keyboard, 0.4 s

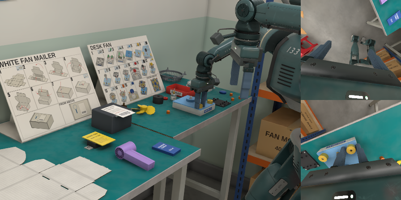R 270 633 1810, 1 100 1, -69 1 -72, 31. L 267 335 1126, 0 100 0, -4 0 100, 110. Base. Camera 679, 3 33 94, 100 -8 0

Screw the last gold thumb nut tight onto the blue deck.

R> a1 f1 q49 l1
